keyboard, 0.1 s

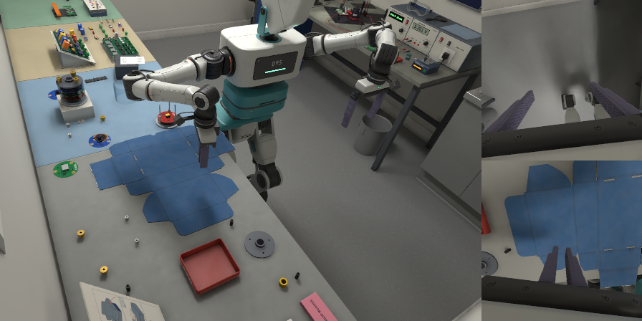R -35 818 860, 0 100 0, -27 0 96, 16. L 523 713 1048, 0 100 0, -86 0 -51, 128. Base. Camera 948, 8 68 73, 99 -11 0

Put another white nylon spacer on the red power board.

R> a2 r2 s1 e1
